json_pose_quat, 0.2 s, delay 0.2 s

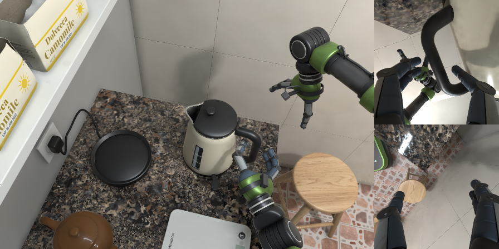R 671 -222 71, 19 0 -98, 98 0 19, 126, tips 0 -75 146, 12 74 147, -12 74 147. L 586 -7 120, 74 -65 -17, 66 64 39, 60, tips 0 39 145, 12 -38 147, -12 -38 146. Camera 352 380 869, 45 -30 -84, -53 -85 3
{"right": {"position": [0.671, -0.222, 0.071], "rotation": [0.066, 0.704, 0.704, 0.066], "gripper": 0.126, "thumb": [0.000, -0.075, 0.146], "index": [0.012, 0.074, 0.147], "middle": [-0.012, 0.074, 0.147]}, "left": {"position": [0.586, -0.007, 0.120], "rotation": [0.635, 0.411, 0.646, -0.102], "gripper": 0.060, "thumb": [0.000, 0.039, 0.145], "index": [0.012, -0.038, 0.147], "middle": [-0.012, -0.038, 0.146]}}

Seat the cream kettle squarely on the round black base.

{"left": {"position": [0.610, -0.033, 0.114], "rotation": [0.643, 0.452, 0.616, -0.060], "gripper": 0.061, "index": [0.012, -0.039, 0.147], "middle": [-0.012, -0.038, 0.147]}}
